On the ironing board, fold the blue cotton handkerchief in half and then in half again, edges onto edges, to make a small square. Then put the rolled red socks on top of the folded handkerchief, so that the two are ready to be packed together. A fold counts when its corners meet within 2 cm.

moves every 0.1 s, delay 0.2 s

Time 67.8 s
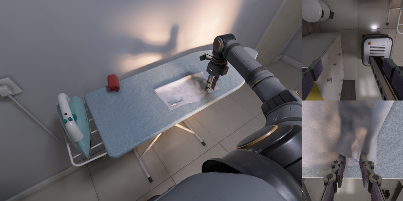C550 R575635386506599491585500553027e592584312 L382577263500600500585500553106e404498188

R503501500
hold
hold
R502501500500501500503
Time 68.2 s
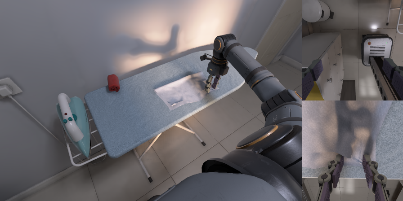C550 R575635386505599491585500553039e592584313 L382577263500600500585500553106e405498188

R503500500
R503500500500500500504
R503500500
R503500500500500499503
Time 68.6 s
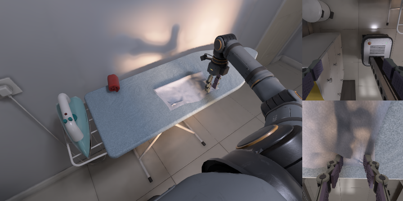C550 R576635387505599491585500553042e592584313 L382577263500600500585500553106e405498188

R503500500
R502500500
hold
R501500499
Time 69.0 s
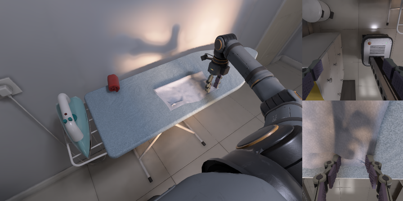C550 R577636387506599491585500553050e592584313 L382577263500600500585500553106e405498188

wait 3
R501495499
R500488498500500500497
R495481496499500501496
R488476493499500503500
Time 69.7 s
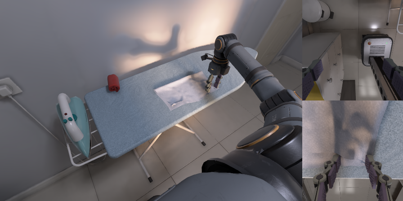C550 R577635387506599491585500553050e592584313 L382577263500600500585500553106e405498188

R477474487499501504497
R466476481500503504495
R456483476502506503500
R450493472503508503497
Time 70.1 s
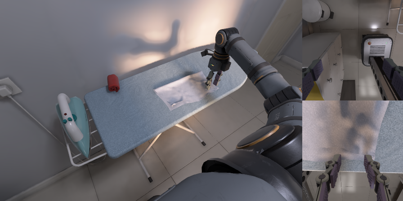C550 R574630386504599490585502553045e593580313 L382577263500600500585500553106e404498187

R446499470505509502500
R445502470505510502496
R445502470506510502500
R446502471505510503500
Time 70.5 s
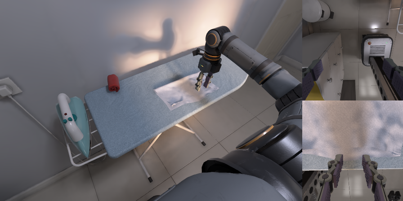C550 R559625378501600493588503547038e598576310 L382577263500600500585500553106e404498188

R450502473505509503500
R456501477504508502497
R467501482503506501500
R478500487502505501500
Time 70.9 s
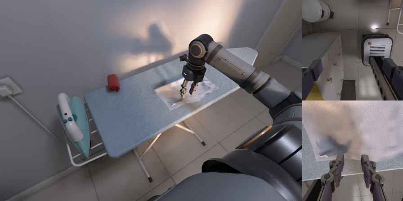C550 R538626367498600501594501535033e595584309 L382577263500600500585500553106e405498188

R489500492
hold
hold
hold
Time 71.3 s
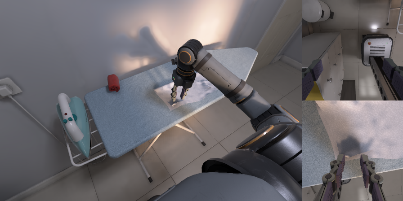C550 R529626362498600504596501529030e588595308 L382577263500600500585500553106e405498188

hold
R500499500
R500500499
R500504497499503500500
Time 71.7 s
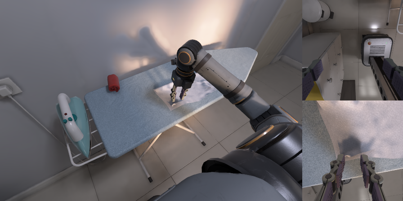C550 R529626362497600504596501529030e588595308 L382577263500600500585500553106e405498187

R500508495498506499500
R500513493497509499500
R500515493497510499500
R501514494498507499500
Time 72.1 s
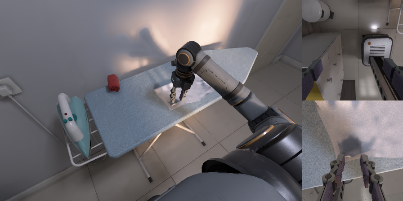C550 R529628361498600503597501524030e587596308 L382577263500600500585500553106e405498188

R501512496
R501510498500501500500
R500509499
R500505499500501500497
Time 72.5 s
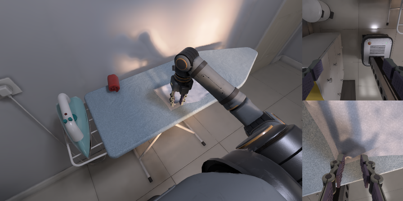C550 R529633360499600500599501517030e585600305 L382577263500600500585500553106e405498188

R501502499500500500496
R501500499500500500509
hold
hold
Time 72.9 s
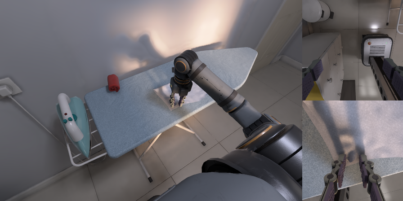C550 R529635360499600500599501516026e584601305 L382577263500600500585500553106e405498188

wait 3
R502497499500501500500
R502496499500502500508
R504496498500504500500
R504498498500505500500
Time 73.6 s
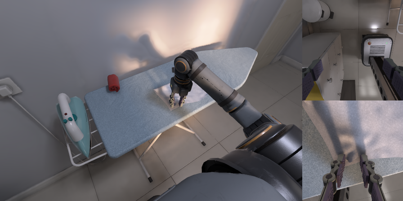C550 R529635360499600500599501516029e585601305 L382577263500600500585500553106e405498188

R504501498
R503503498
R502503499500501500500
R501501499500500500503
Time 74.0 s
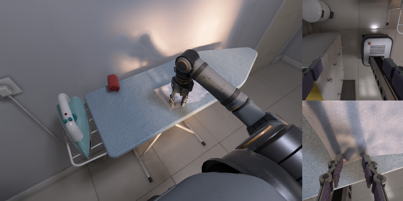C550 R530635359499600500599501511037e587599305 L382577263500600500585500553106e405498188

R500500498499498500500
R499500497500495500505
R499500497500492500500
R498500497500491500505
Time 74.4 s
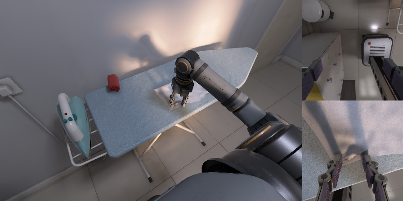C550 R530635359499600500599501512040e587599305 L382577263500600500585500553106e405498188

R498501496500491500500
R497501496500492500504
R497501496500492500500
R498501497500494500500
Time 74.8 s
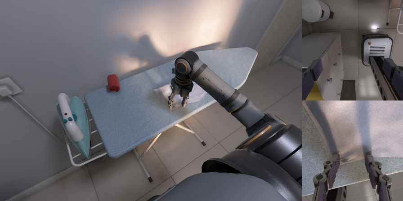C550 R529636359499600500598501521050e586600304 L382577263500600500585500553106e404498188

R499501497500496500500
hold
hold
hold
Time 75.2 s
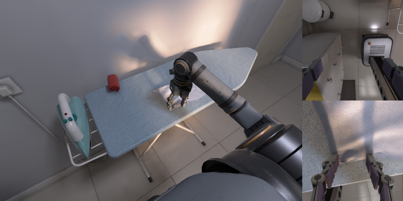C550 R528636358500600500596500529054e585602304 L382577263500600500585500553106e405498188

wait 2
R501494499
R502488500
R506481504498499501500
R512477510496498503497
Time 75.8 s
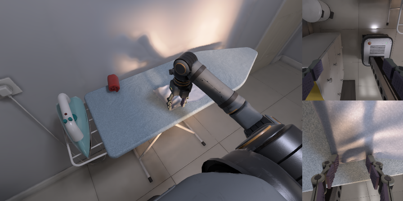C550 R528636358500600500596500529054e585601304 L382577263500600500585500553106e405498188

R521474519494498504500
R530472526493497505500
R538475533495496503500
R542481537499495502500
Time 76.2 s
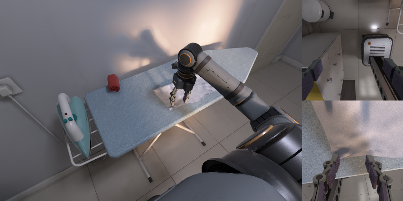C550 R531630360498600497595503530051e589594308 L382577263500600500585500553106e405498188

R545489540503495499500
R547495540505495498500
R547499541506495496500
R547502541507495496500
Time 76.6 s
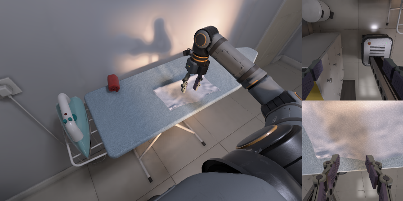C550 R545622374494599492593508535051e593583312 L382577263500600500585500553106e404498187

R546504541506495497500
R546506540504495498500
R542508537502495498500
R536510532501496498500
